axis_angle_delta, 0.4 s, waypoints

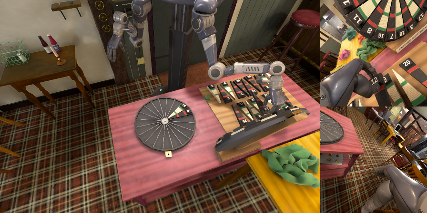R 334 -265 185, 0 0 -100, 100 0 0, 96, tips 15 -12 123, 21 106 124, 4 106 125, -13 107 122, -28 104 102. L 236 732 103, 0 0 -100, -73 -68 0, 21, tips 15 -29 124, 23 -64 125, 6 -65 125, -10 -43 55, -22 -42 51. Base. Camera 994 475 887, -49 -31 -82, -50 86 -3

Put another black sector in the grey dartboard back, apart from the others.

right position: 0.1 -0.1 0.0; rotation: 0.99 0.01 -0.16 0.1
left position: 10.4 -11.2 0.0; rotation: -0.01 0.01 1.00 8.7; gripper: 0.6; thumb: 0.2 -2.0 -0.7; index: -0.1 1.0 -0.3; middle: 0.0 1.0 -0.4; ring: 0.0 0.0 0.0; little: 0.0 0.0 0.0
base: 0.0 0.0 0.0
